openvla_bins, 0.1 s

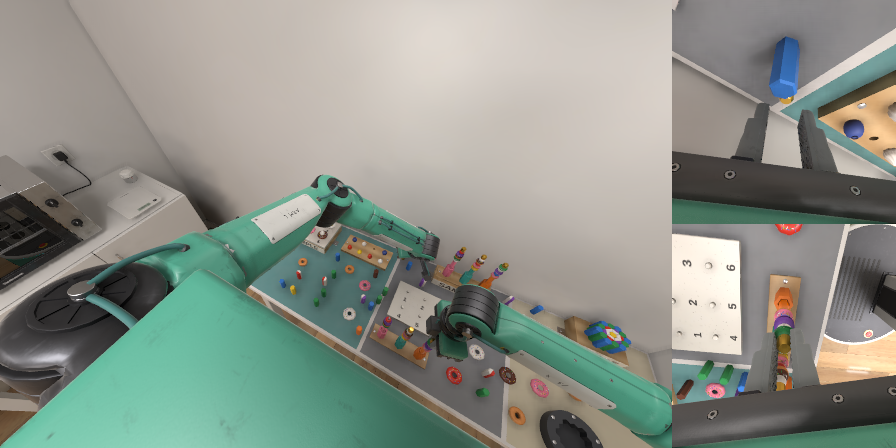R 250 295 565, 0 66 75, -23 73 -64, 13. L 278 119 901, -2 23 97, -100 4 -3, 28. Base. Camera 791, 0 -67 -75

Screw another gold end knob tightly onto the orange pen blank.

128 128 128 128 129 129 58 128 128 128 128 128 128 65 128 128 128
